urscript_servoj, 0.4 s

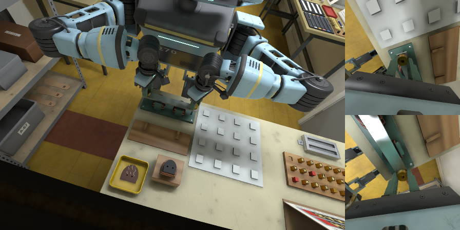R joints 125 27 -85 130 -84 94 -152, 343 -73 82, 0 -1 -100, 97 -25 0, 25. L joints 134 40 -93 137 99 -88 154, 342 138 83, 0 2 -100, 84 -54 -1, 25. Torso joints 325. Base. Camera 794 61 650, -55 0 -84, -23 96 15
servoj([2.1832, 0.4716, -1.4792, 2.2755, -1.4631, 1.6341, -2.6479]) # right
rq_move(196) # right
servoj([2.3331, 0.6961, -1.6206, 2.3852, 1.7333, -1.5340, 2.6847]) # left
rq_move(196) # left
set_torso([0.325])
set_base([0.000, 0.000, 0.0000])

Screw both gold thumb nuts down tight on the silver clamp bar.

servoj([2.2093, 0.4766, -1.5071, 2.2747, -1.4542, 1.6032, -1.9099]) # right
rq_move(217) # right
servoj([2.2984, 0.6969, -1.5876, 2.3888, 1.7190, -1.5582, 1.9533]) # left
rq_move(217) # left
